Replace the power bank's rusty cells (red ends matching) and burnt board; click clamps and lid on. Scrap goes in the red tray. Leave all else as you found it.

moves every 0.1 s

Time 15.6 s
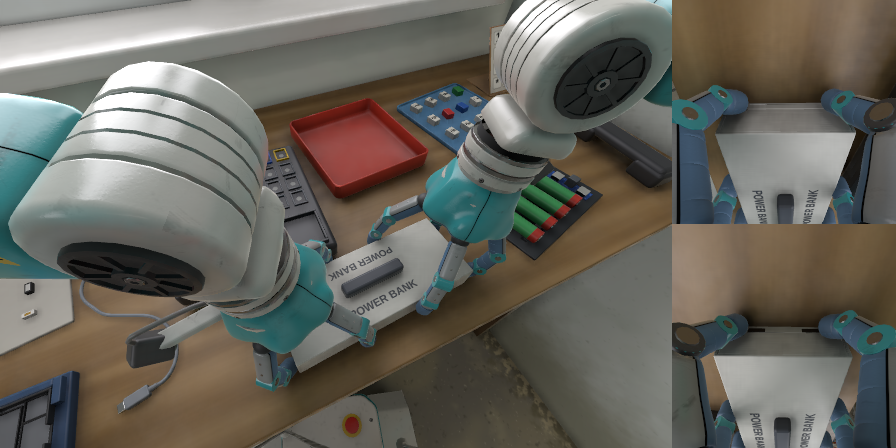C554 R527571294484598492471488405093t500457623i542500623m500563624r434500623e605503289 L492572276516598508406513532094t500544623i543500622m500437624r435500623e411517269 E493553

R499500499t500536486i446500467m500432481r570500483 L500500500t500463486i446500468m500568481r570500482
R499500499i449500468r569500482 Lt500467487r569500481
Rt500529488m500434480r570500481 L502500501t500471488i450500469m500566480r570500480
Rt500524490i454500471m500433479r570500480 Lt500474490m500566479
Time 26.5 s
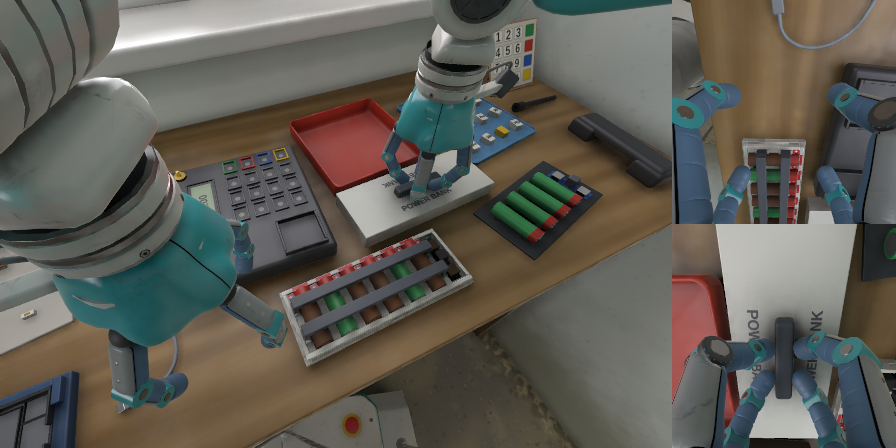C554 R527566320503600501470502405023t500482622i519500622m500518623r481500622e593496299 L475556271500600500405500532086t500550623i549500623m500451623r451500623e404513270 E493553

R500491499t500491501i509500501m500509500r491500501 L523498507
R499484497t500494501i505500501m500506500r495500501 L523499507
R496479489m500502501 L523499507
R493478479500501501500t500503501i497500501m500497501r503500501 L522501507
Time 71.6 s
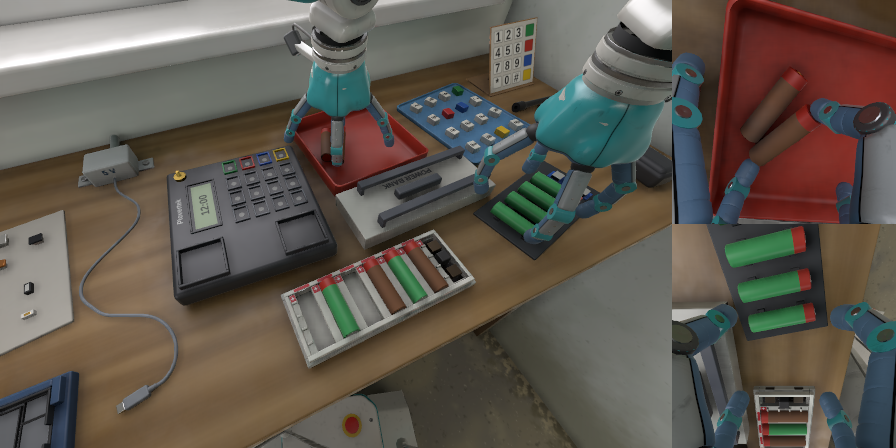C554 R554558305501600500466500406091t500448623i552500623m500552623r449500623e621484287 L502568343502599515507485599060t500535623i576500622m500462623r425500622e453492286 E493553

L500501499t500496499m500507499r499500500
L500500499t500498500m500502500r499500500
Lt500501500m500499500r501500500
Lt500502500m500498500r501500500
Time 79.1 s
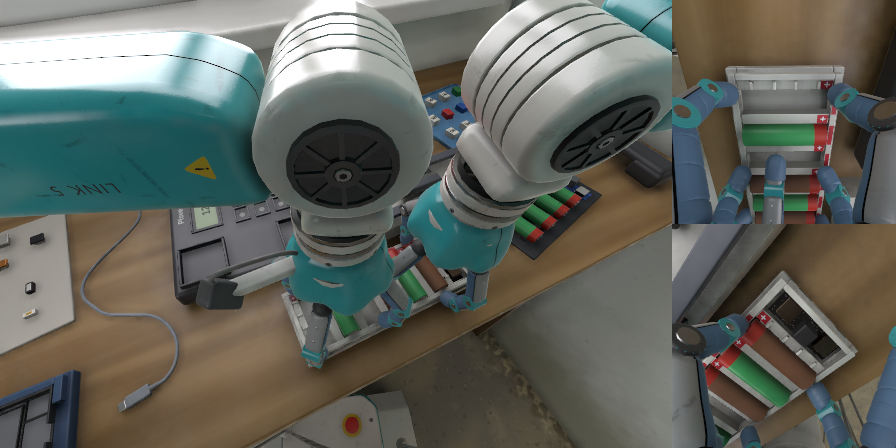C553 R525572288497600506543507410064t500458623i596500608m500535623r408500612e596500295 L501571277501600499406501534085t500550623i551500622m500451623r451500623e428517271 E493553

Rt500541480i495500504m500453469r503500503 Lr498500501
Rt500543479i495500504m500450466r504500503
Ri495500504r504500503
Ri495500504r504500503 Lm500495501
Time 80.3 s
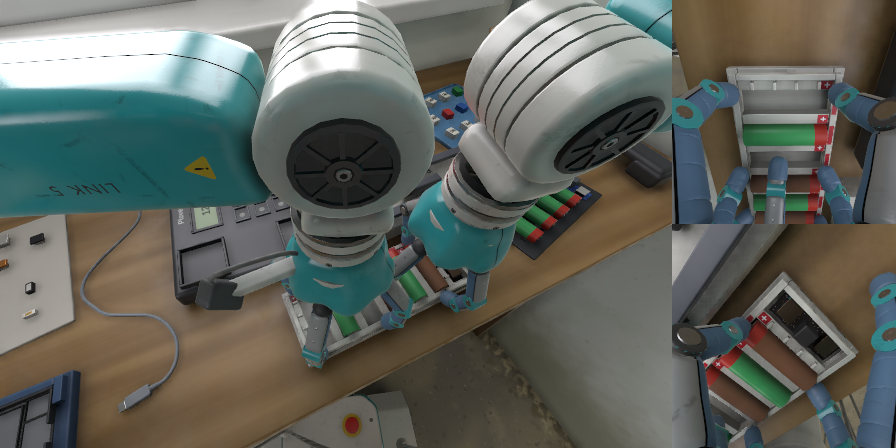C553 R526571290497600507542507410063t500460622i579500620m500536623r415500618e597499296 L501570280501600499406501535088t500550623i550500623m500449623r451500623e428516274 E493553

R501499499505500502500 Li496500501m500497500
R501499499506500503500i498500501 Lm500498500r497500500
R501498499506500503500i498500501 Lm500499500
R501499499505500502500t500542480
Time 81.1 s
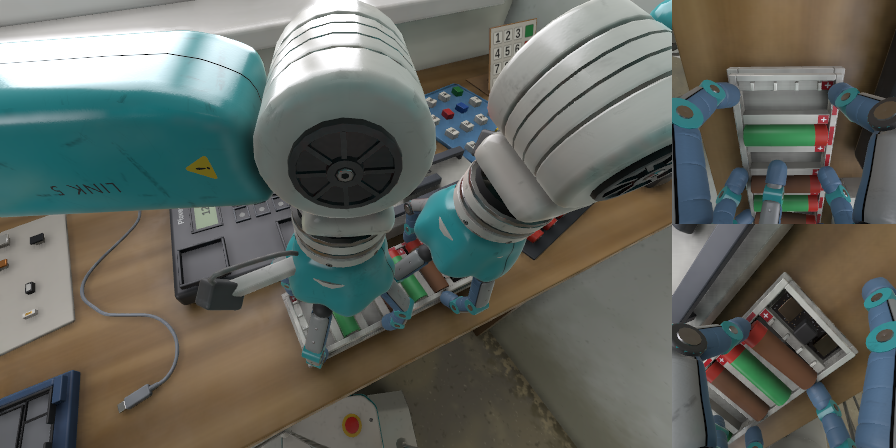C553 R526570290493599515541516411063t500460622i575500622m500536623r415500618e598499295 L501570279501600499406501535089t500550623i550500623m500448623r450500623e428516274 E493553

Rm500449464 Lm500502500
Rm500449464 Li501500500m500502500r500500501
Rm500449463 Li502500500r501500500
Rt500537484m500451469 Lr502500500
Rt500518495m500474491 Li503500500
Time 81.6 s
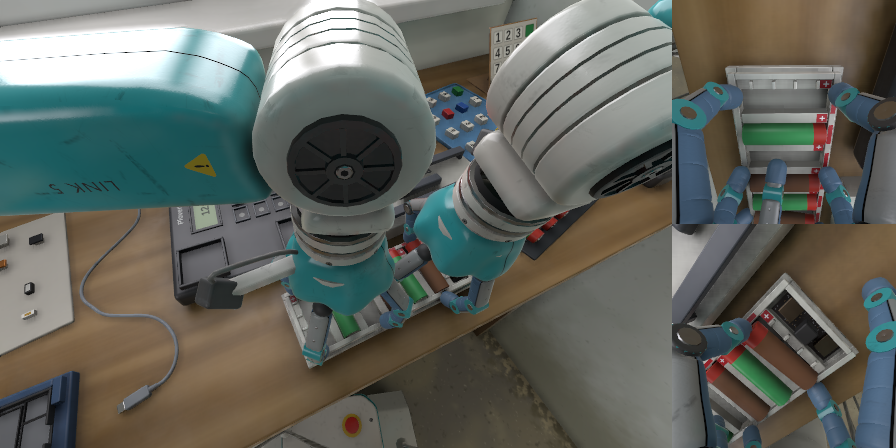C554 R526570290493599515541516410063t500460622i575500622m500537623r415500618e598499295 L501570279501600499406501535087t500550623i548500624m500450623r449500623e428516274 E493553

Rt500499500m500501500 Lr502500500
Rt500498500m500502500 Lt500499500
Rt500497500m500503500 Li503500499
Rt500499500 Li504500499
hold
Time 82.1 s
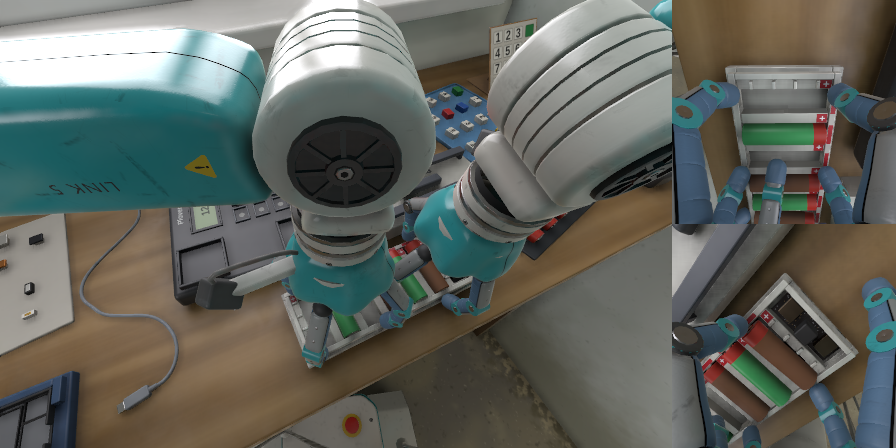C554 R526570290493599515542516410069t500457622i575500622m500539623r415500618e598499295 L501570279501600499406501535086t500549623i550500623m500450623r449500623e428516274 E493553

R500499500500500500500 Li501500500
Li499500501r502500500
R500499501499500500500
R500499502498500499500
R499499502496500498500t500501500 Li499500500
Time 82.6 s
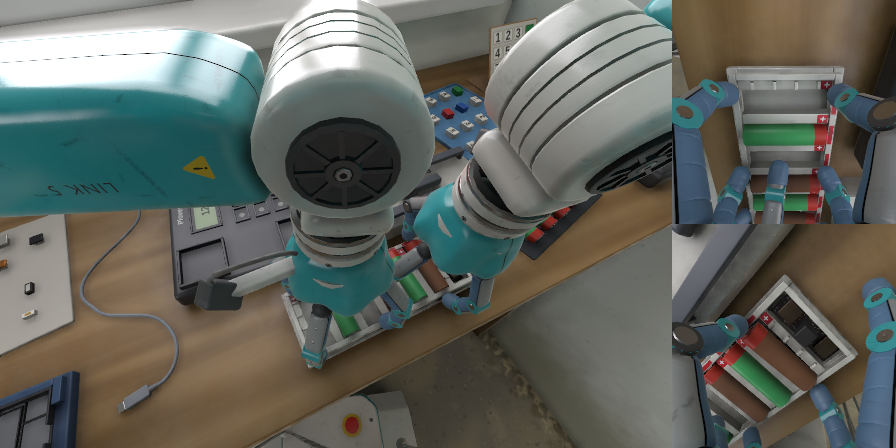C553 R526570291494599513542514410070t500457622i575500622m500540623r415500618e598499296 L501570279501600499406501535086t500549623i550500623m500450623r450500623e428516274 E493553

R499498502495499498500t500502500 Li499500500
R499498502495500498500
R499498502495500498500t500501501i510500495r495500497 Li498500500
R499498501497500498500t500504501i521500486r489500491
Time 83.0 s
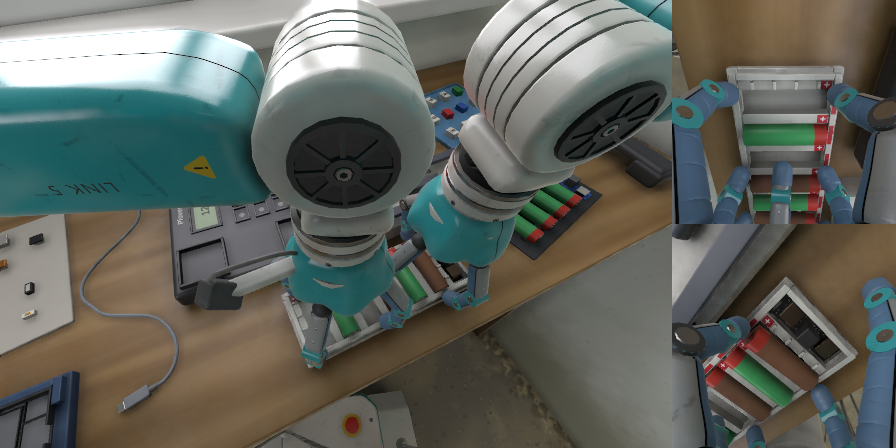C553 R525570291497600505542506410069t500459623i577500622m500541623r415500617e596497297 L501570279501600499406501535086t500549623i550500623m500450623r451500623e428516274 E493553

Rt500504501r489500491
Rt500505500m500499500
R501499500499500500500t500505500
Rt500501500
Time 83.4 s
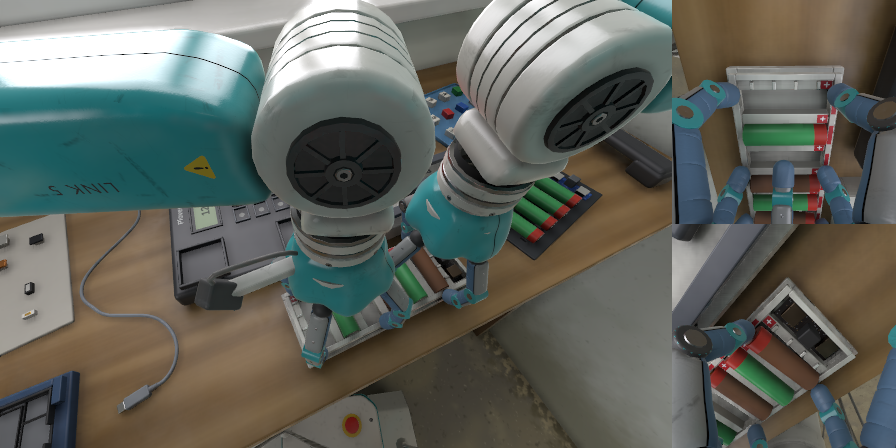C553 R525570291498600504542505410065t500463623i595500609m500541623r407500611e596497297 L501570279501600499406501535086t500549623i550500623m500450623r451500623e428516274 E493553

Rt500504499i500500501m500494499r498500498
Rt500507498i497500503m500488498r501500500
Rt500510497i495500504m500485497r504500503 Lr501500499
R500500499i495500504r505500504 Lt500502500i501500500m500498500r498500500
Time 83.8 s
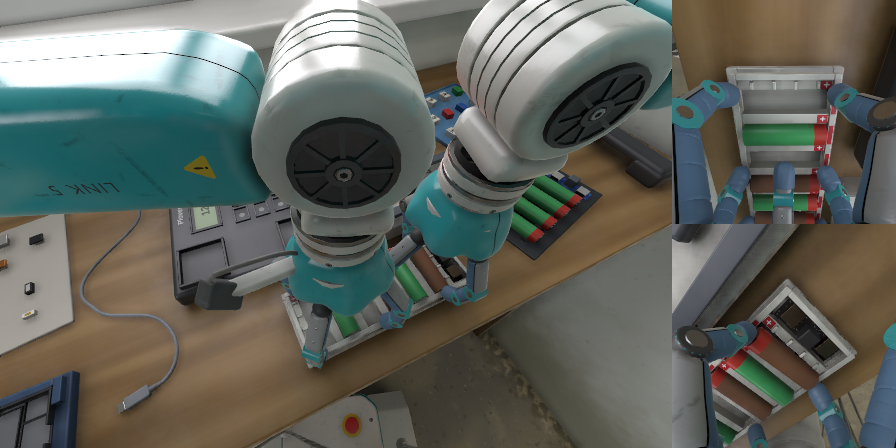C554 R525570292498600504542504410060t500464623i594500611m500538623r410500614e596497297 L501570279501600499406501535086t500549623i550500623m500450623r451500623e428516274 E493553

Rt500511497i495500504m500486497r504500503 L500497500t500503500
R500499499i495500504 L499492499i502500500r497500500
R500498500i494500504r502500501 L491487496r498500500
R500496500 L479483492
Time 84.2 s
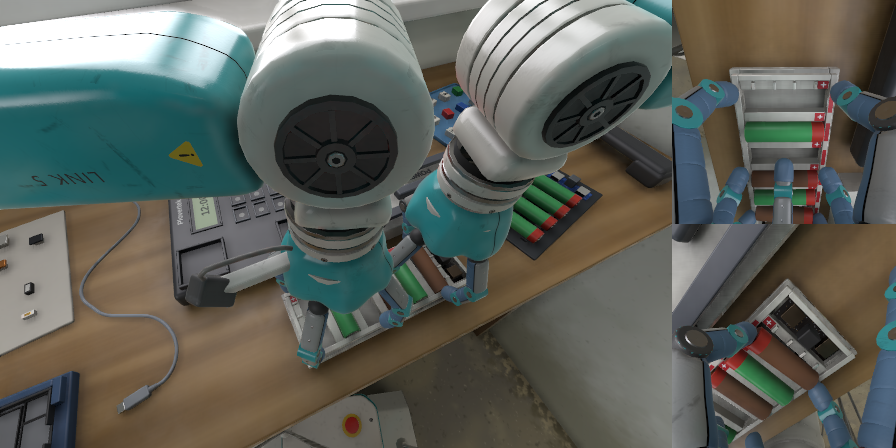C554 R525570291498600503542504410060t500465623i588500615m500538623r415500618e596497297 L499567279501600499406501535090t500552623i551500623m500448623r449500623e426515274 E493553

R500493500i494500504 L465483487i501500500
R500489500i494500503r498500499 L453485483
R506484503 L448486482
R514479507t500510498i495500503 L450486483501500501500
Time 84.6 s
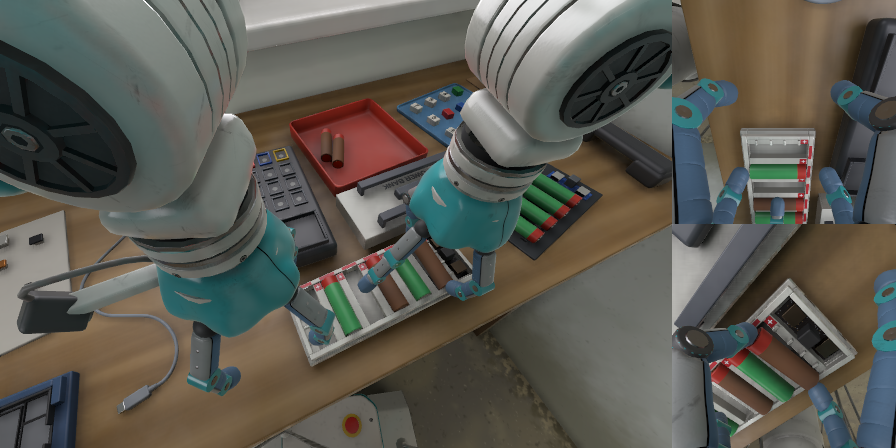C554 R526567292498600503542504410060t500465623i582500619m500538623r418500619e597494298 L484562274501600499406501535091t500552623i552500623m500448623r448500623e408514271 E493553

R518476517500498500500i495500503 L461489486
R516476527500496499500 L476493491
R506479539499494499500 L488496495
R495485549499491499500
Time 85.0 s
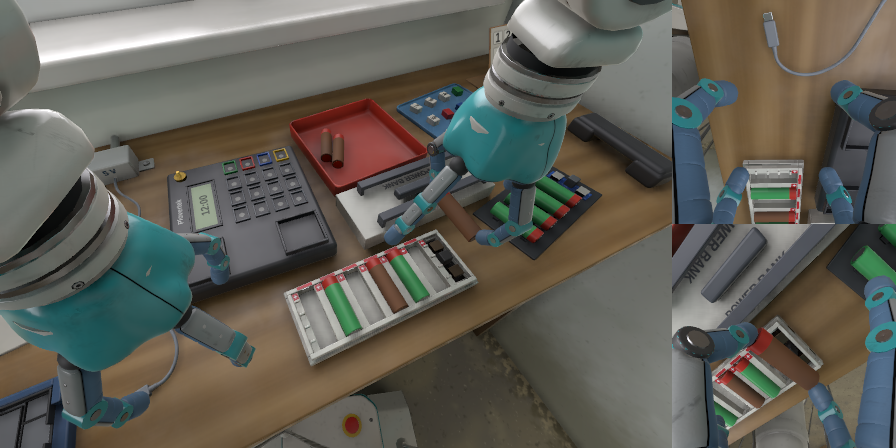C553 R532557301499600504546504411059t500465623i577500622m500538623r415500618e603484300 L469558269500600500406500535091t500552623i552500623m500448623r448500623e397511267 E493553

R487492555499490499500
R485496557499490498500
R485499557499489498500
R485500556499489499500
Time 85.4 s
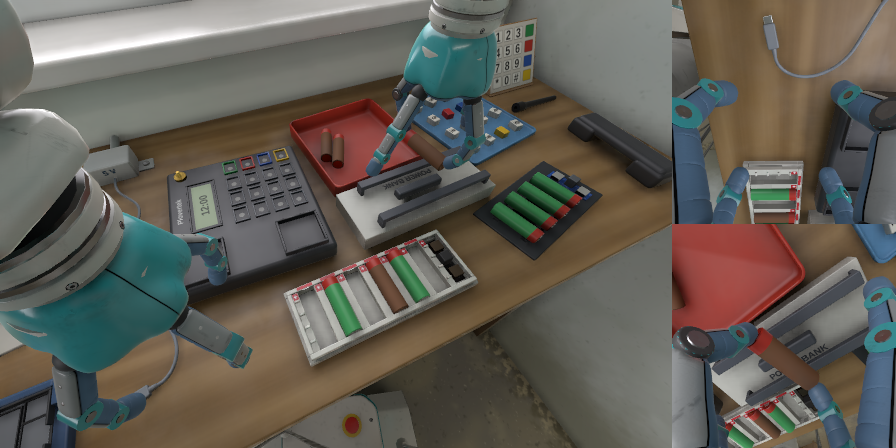C554 R526555327500600501560500420059t500465623i576500622m500538623r415500618e592480305 L469558269500600500406500535091t500552623i552500623m500448623r448500623e397511267 E493553

R487506553499490499500
R489513547499491499500
R493521532499493499500
R496526517500496500500
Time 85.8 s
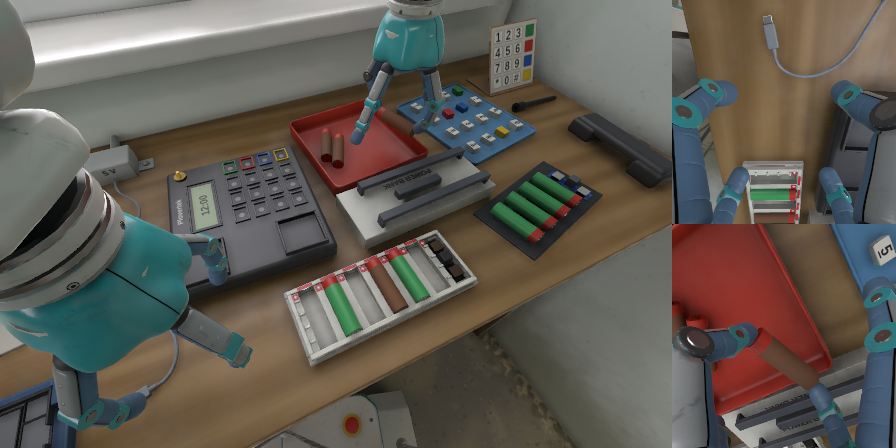C554 R521559346501600498569498428059t500465623i576500622m500538623r415500618e576484307 L469558269500600500406500535091t500552623i552500623m500448623r448500623e397511267 E493553

R500523506 L500499499
R501515501
R500507500
R500502499
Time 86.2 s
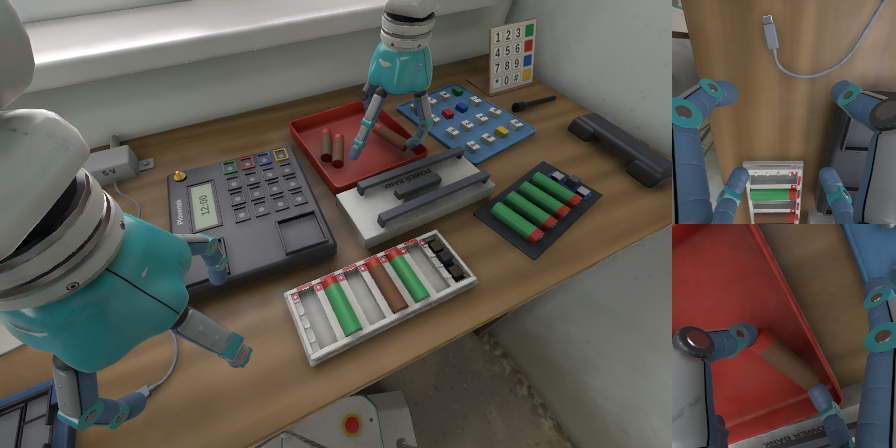C554 R521568349501600498571498429059t500465623i576500622m500538623r415500618e572489306 L469558269500600500406500535091t500552623i552500623m500448623r448500623e397511267 E493553

hold
hold
R500500499
R500501500t500508498m500488498
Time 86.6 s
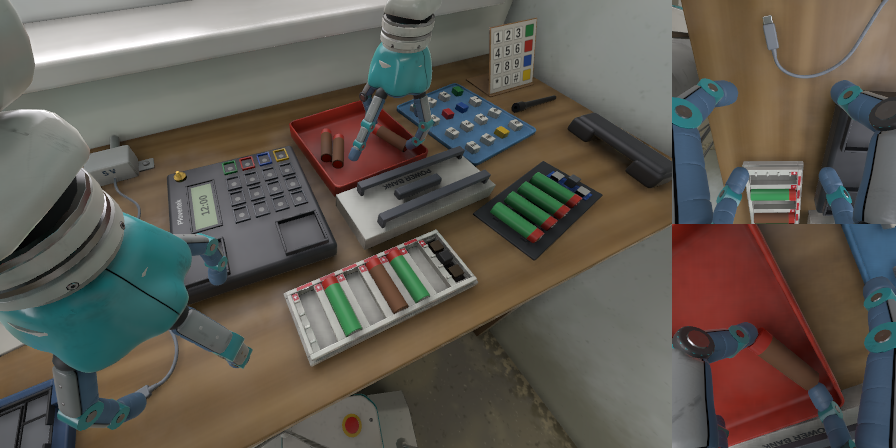C554 R521568349501600498571498429059t500465623i576500622m500538623r415500618e572489306 L469558269500600500406500535091t500552623i552500623m500448623r448500623e397511267 E493553

R500502500t500507498m500489498
R500501499t500505499m500492499
R500500499t500502500m500497500
Rt500499500m500501500
